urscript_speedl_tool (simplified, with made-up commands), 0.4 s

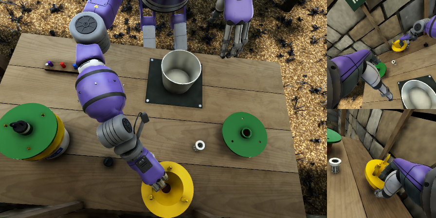R 41 659 45, 22 98 -5, 60 -18 -78, 36, tips 15 19 124, 21 70 125, 4 69 125, -12 75 122. L 183 399 369, 0 100 0, -19 0 98, 96, tips 15 12 123, 21 -106 124, 4 -106 125, -13 -107 122. Base. Camera 751, 8 93 36, 100 -9 0

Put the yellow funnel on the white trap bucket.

right: speedl(in_tool([0.013, 0.012, -0.081, 0.00, 0.00, -0.01]), a=5)
right: rq_move(206)
right: set_thumb([0.002, 0.032, -0.009])
right: set_index([-0.001, -0.021, -0.006])
right: set_middle([0.000, -0.014, -0.004])
right: set_ring([0.000, -0.006, -0.002])
left: speedl(in_tool([0.000, 0.000, 0.000, 0.00, 0.00, 0.00]), a=5)
left: rq_move(0)
left: set_thumb([0.000, 0.000, 0.000])
left: set_index([0.000, 0.000, 0.000])
left: set_middle([0.000, 0.000, 0.000])
left: set_ring([0.000, 0.000, 0.000])
set_base([0.000, 0.000, 0.000])
